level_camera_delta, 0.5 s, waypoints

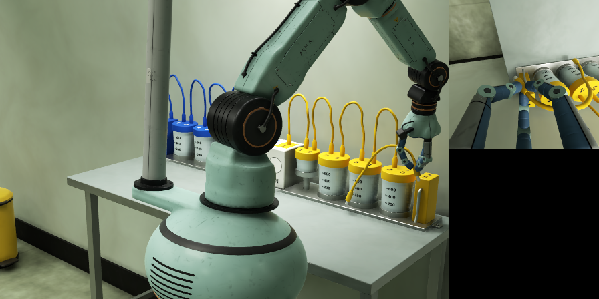R 500 475 1563, 2 98 18, -22 -17 96, 8, tips 0 -13 144, 11 5 146, -10 5 145. Base. Camera 676, 0 27 96, 100 0 0

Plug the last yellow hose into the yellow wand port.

R531484552534475505510t500520488i471484477m529484477 B500500500
